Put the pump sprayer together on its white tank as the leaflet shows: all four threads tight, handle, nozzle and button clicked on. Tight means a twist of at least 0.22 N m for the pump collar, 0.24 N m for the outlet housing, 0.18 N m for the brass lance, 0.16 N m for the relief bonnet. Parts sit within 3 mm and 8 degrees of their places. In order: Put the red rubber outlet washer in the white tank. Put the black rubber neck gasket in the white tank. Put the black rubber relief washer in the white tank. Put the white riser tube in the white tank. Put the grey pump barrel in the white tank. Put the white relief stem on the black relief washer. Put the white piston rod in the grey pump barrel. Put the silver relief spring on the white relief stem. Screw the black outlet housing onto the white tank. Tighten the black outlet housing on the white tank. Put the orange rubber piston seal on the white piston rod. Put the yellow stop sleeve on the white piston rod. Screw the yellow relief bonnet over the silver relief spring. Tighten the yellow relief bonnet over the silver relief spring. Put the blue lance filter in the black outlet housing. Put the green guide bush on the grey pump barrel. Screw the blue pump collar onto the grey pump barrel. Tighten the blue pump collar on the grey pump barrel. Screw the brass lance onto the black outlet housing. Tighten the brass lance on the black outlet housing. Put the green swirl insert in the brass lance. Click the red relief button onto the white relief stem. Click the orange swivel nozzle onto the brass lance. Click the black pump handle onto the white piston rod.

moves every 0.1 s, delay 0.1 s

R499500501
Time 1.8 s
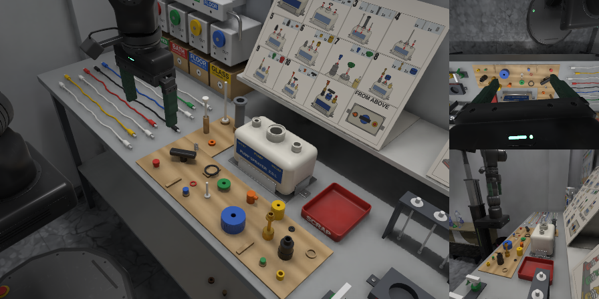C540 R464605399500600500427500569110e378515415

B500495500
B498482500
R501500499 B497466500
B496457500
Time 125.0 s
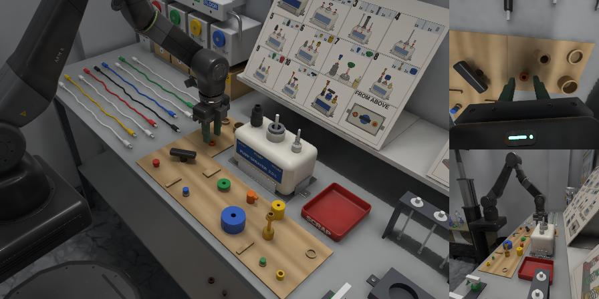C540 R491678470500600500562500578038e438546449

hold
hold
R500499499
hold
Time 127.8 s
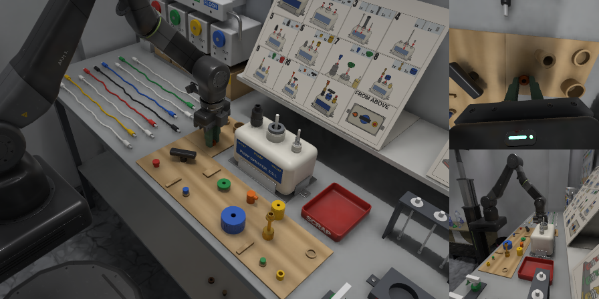C540 R491682470500600500562500578022e440549450

hold
R499485498500497500500
R500469496500495500500
R503457490500493500500
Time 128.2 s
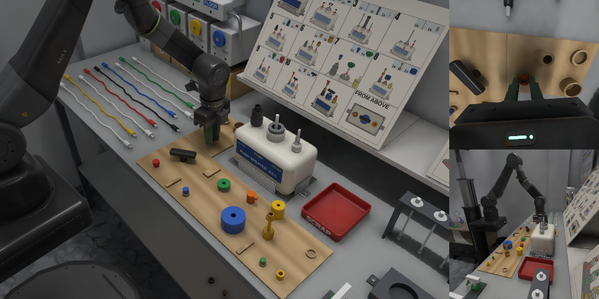C540 R491678470500600500560500580022e439547449

R507455483500491500500
R511457475500490500500
R514461468499490500500
R518465466499491500500
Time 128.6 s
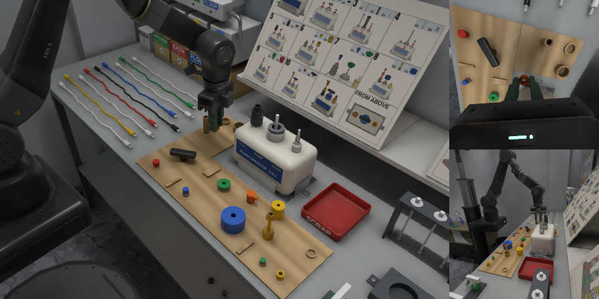C540 R495660461500600501549500587022e433538440

R523467467500491500500
R529468471500490500500
R534468477499490500500
R539470485499491500500
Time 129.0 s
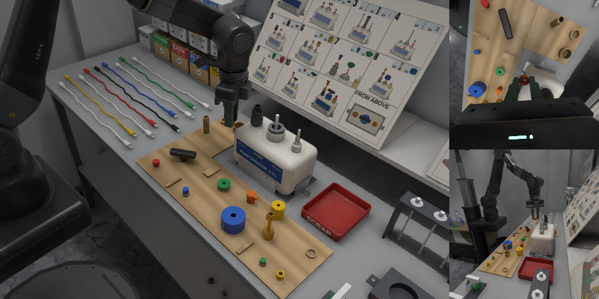C540 R508645447500600500534500594022e434534428

R542472490500491500500
R543473493500491499500
R542473494500491499500
R535478495500493500500
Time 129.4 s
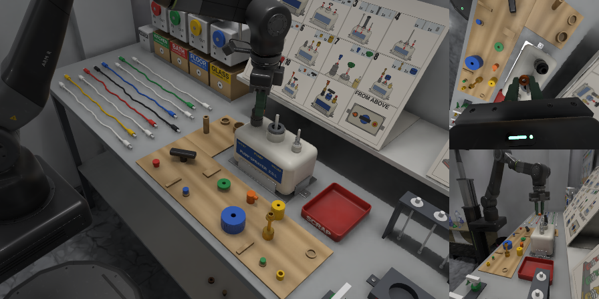C540 R524634444500600500523500597022e440537427

R526484497500495500500
R514491499
R503496500500499499500
hold
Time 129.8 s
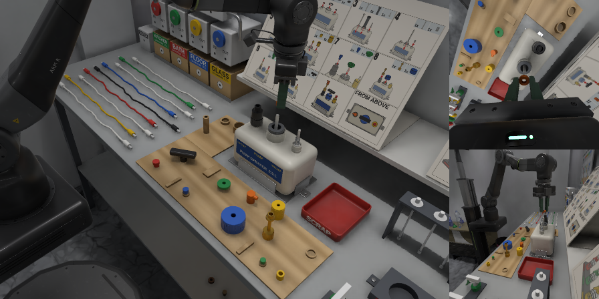C540 R534629443500600500517500599022e447543427

hold
hold
hold
R499499500
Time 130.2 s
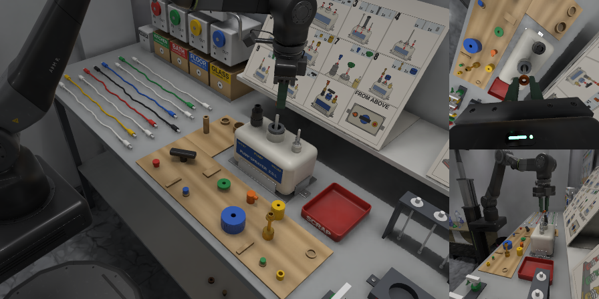C540 R534629443500600500517500599022e446543427

hold
hold
hold
hold
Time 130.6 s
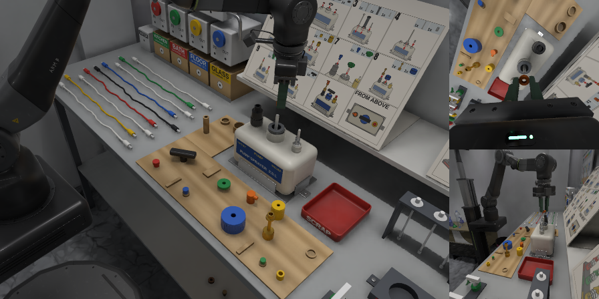C540 R534629443500600500517500599022e447543427

hold
hold
hold
R497508501
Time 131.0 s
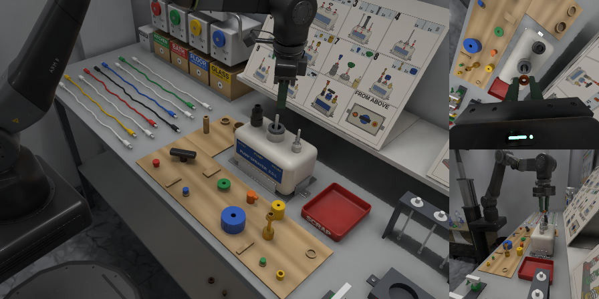C540 R534629443500600500517500599022e447543427

R496516501
R497518501
R498513500
R499508500
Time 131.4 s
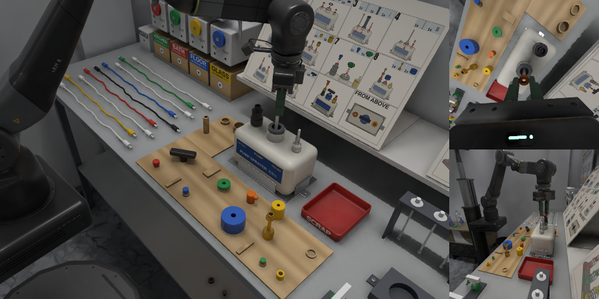C540 R533636443500600500517500599022e448544428

R499506500
R499511500
R498519500
R499525500
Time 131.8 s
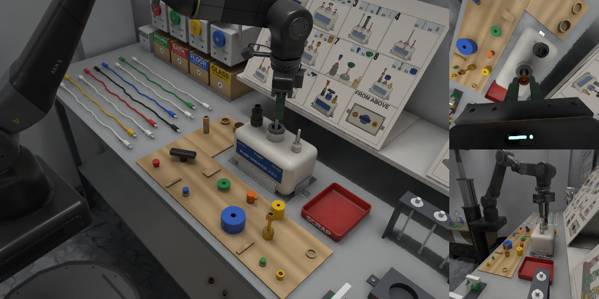C540 R533638443500600500517500599022e448544428

R499517500
R498509499
R498505500
R499502500
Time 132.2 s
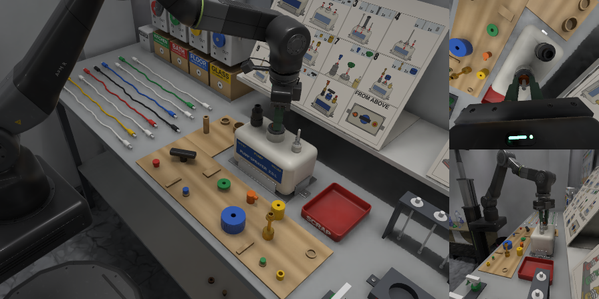C540 R533646443500600500517500599022e451547429

hold
hold
R499499500500500500515
R499499500500500500509
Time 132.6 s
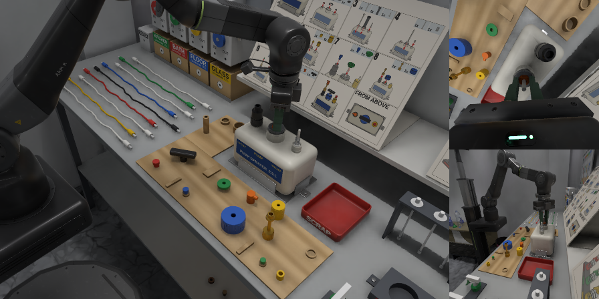C540 R533646443500600500517500599022e451547429

hold
hold
hold
hold
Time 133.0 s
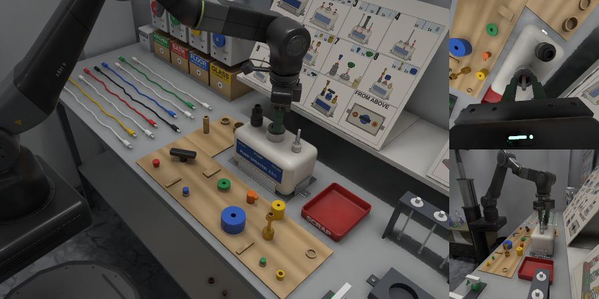C540 R533646443500600500517500599031e451547429

hold
hold
hold
hold
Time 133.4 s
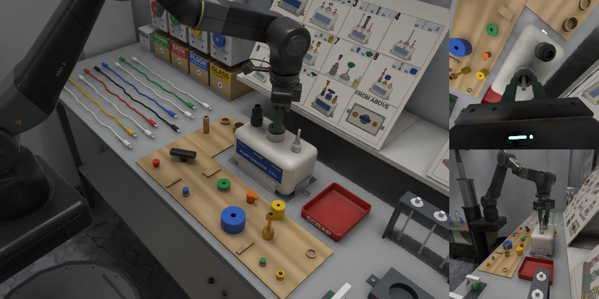C540 R533646443500600500517500599031e451547429

R498485499
R497470496500499500500
R495461486500498500500
R492463474500497500500
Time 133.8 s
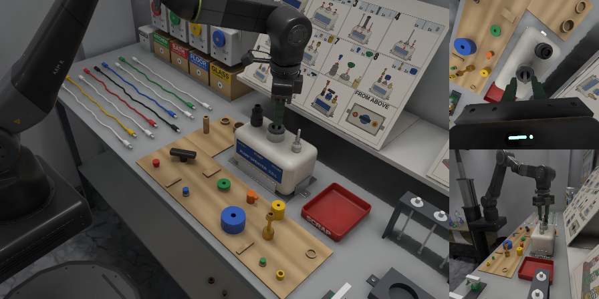C540 R533638442500600500516500599031e449545428

R490478461500497500500
R487495454500497500500
R487510451500497500500
R488516452
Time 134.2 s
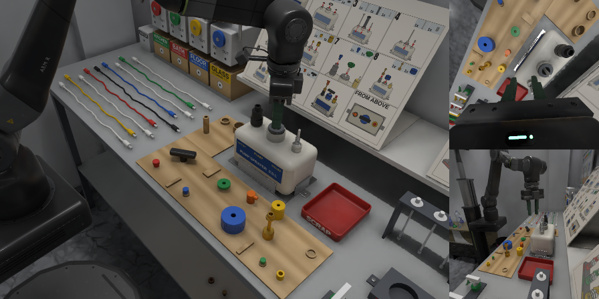C540 R529632425500600500511500599031e444538420

R489519452500498500500
R490519452
R491519452499498500500
R492520453499498500500
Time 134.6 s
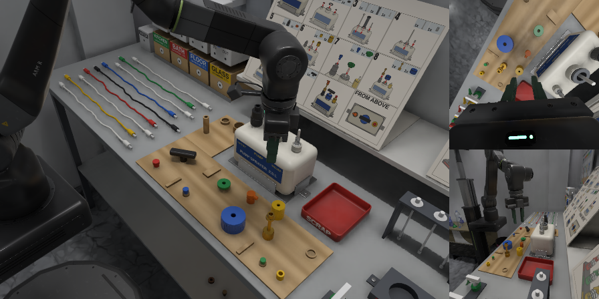C540 R524641402500600500508500600031e444537408

R495522453500498500500
R498523453500498500500
R501524453499498500500
R504525455499498499500
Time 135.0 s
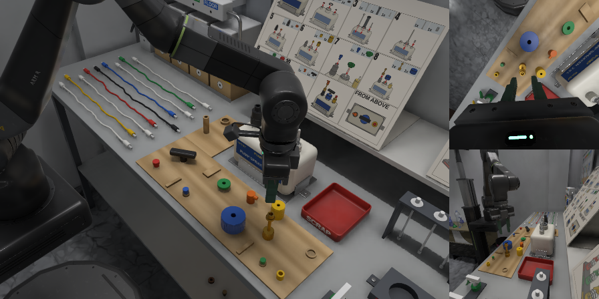C540 R524650384499600501505499600031e448539402

R508526456500498499500
R510527458500498500500
R510532463499498500500
R508536470
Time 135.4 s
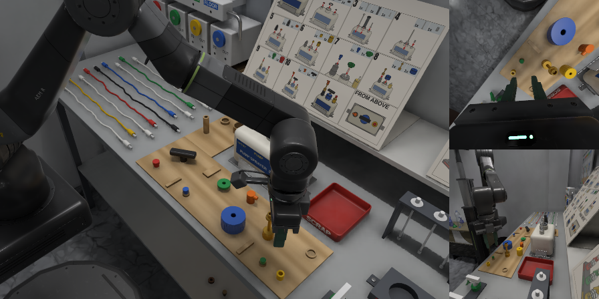C540 R528664364499600500502500600031e458550390

R505534481500499499500
R502528491
R499515497
R499504500
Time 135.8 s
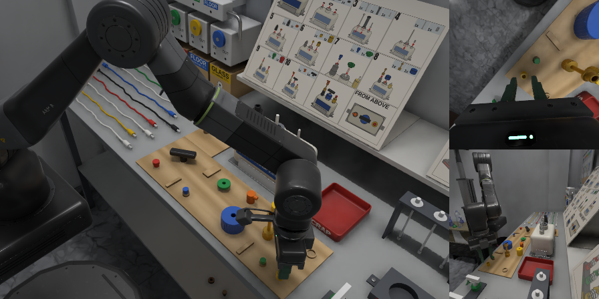C540 R530676359500600500501500600031e464558386

R499499500
hold
hold
hold
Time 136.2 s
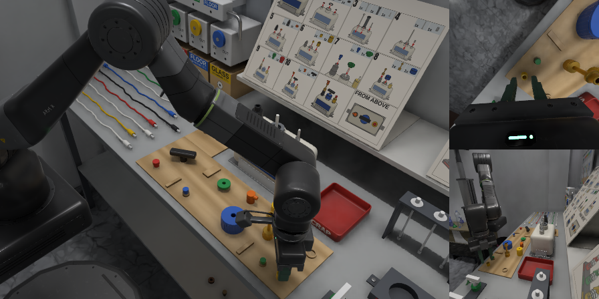C540 R530676358500600500501500600031e464558386

hold
hold
hold
R499499501
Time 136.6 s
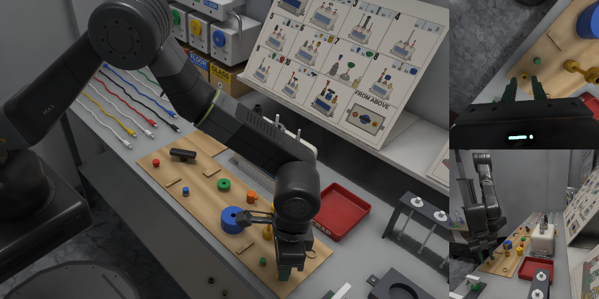C540 R530676358500600500501500600031e464558386

hold
hold
hold
R499506500
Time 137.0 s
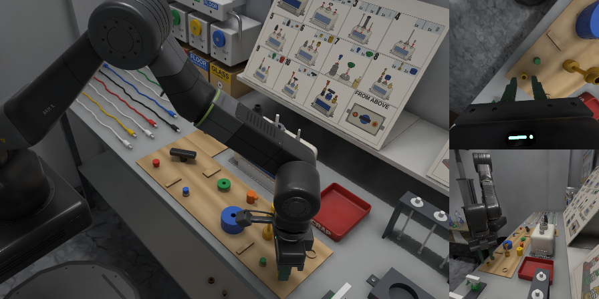C540 R530676359500600500501500600031e464558386

R498513501
R499513501
R499508500
hold
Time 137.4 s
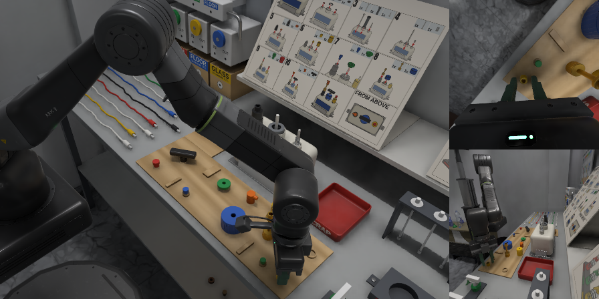C540 R530681359500600500501500600031e465560386

hold
R499499500500500500493
hold
hold
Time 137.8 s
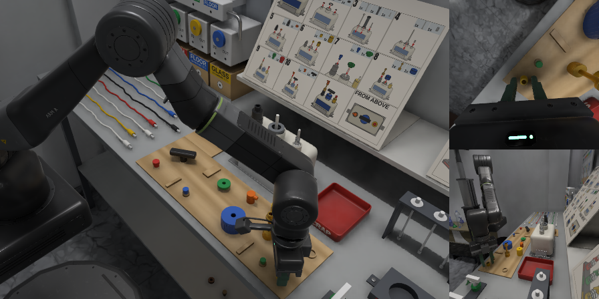C540 R529681359500600500501500600029e466560386

R499499501500500500493
hold
R499499500500500500494
hold
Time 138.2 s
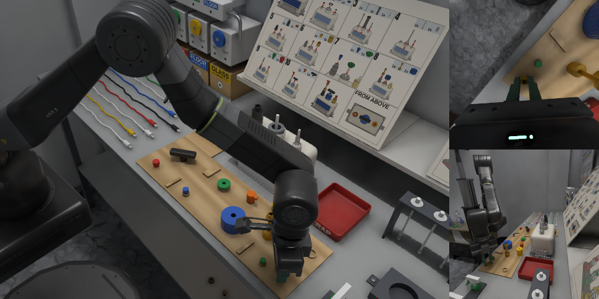C540 R529681359500600500501500600016e466560386

R499499500500500500494
hold
hold
R499485502500495500500
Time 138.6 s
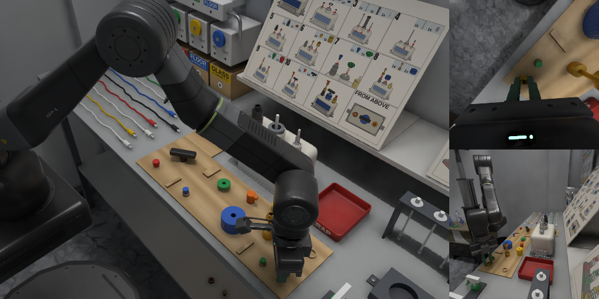C540 R529681359500600500501500600016e466561386

R499469505500490500500
R499458513500485499500
R500457523500481500500
R501462534500480500500
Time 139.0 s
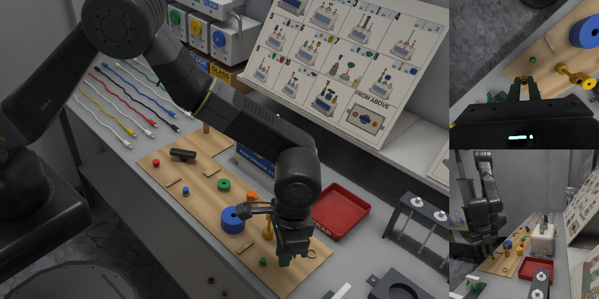C540 R530668363500600500484500599016e461554388

R501469543500481500500
R500474547500482500500
R501476548500482500500
R501478549500482500500
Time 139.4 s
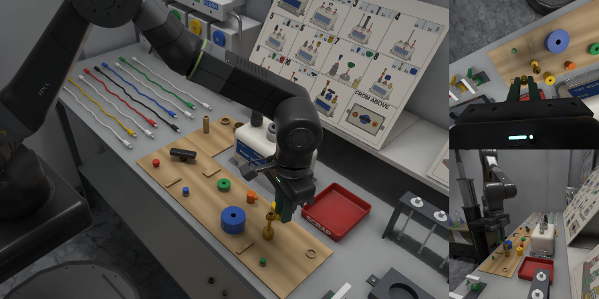C540 R530654383500600500454500589016e454545400

R501478549500483500500
R501478549500483500500
R501477548501482500500
R501478548501482500500
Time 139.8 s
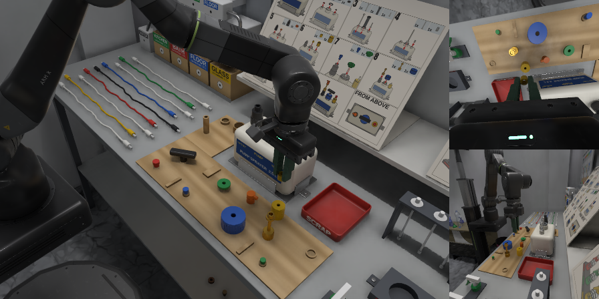C540 R531646402500600499435501576016e451543408

R501477549500482500500
R500477549500483500500
R500478549500483500500
R501478548501482500500
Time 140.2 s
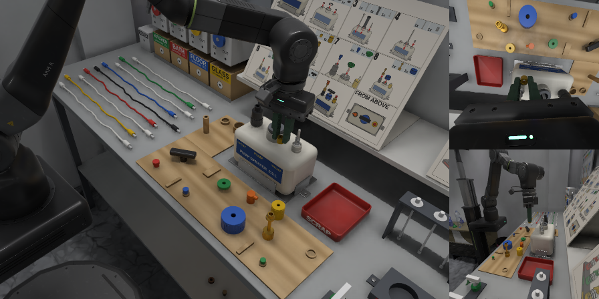C540 R532637423500600499418500557016e448541417

R501479547501483500500
R500482539500486500500
R500486529500489500500
R499492515
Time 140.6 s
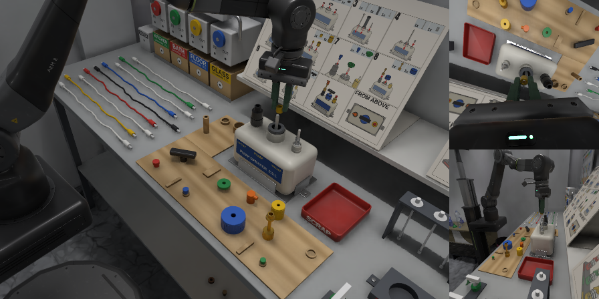C540 R533629441500600499407500536016e446542425

R499497505
hold
hold
hold
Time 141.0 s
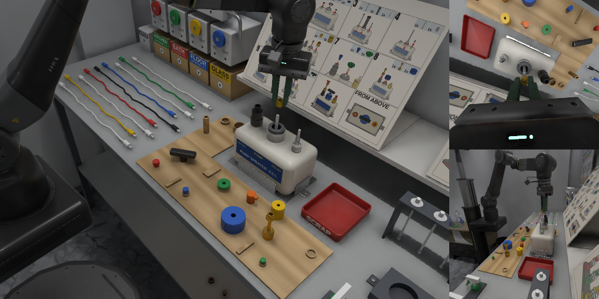C540 R533628443500600500406500534016e446542427

hold
hold
R498508500
R497517500
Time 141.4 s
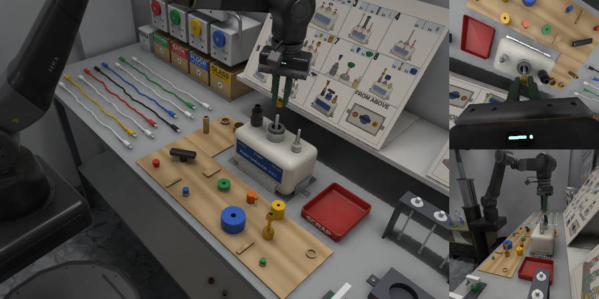C540 R533628443500600500406500534016e446542427

R498517500
R499512500
R499509500
R498511500
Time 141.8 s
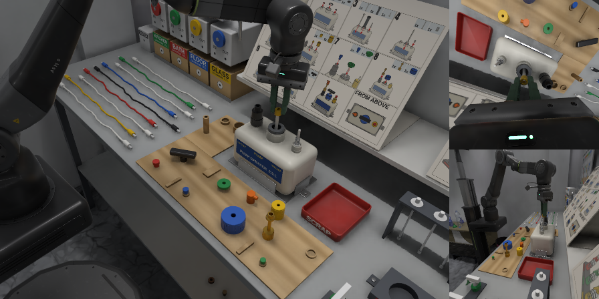C540 R533635443500600500406500534016e447543428

R498517500
R499524500
R499521500
R499513500
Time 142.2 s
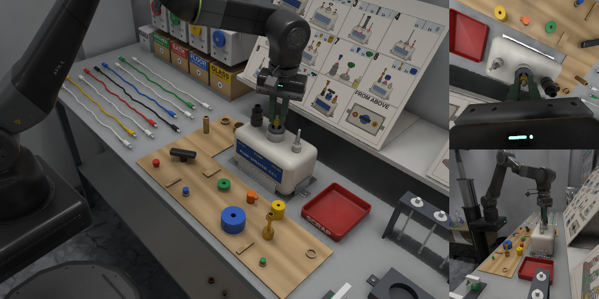C540 R533644443500600500406500534016e449546428

R498504500
hold
hold
hold
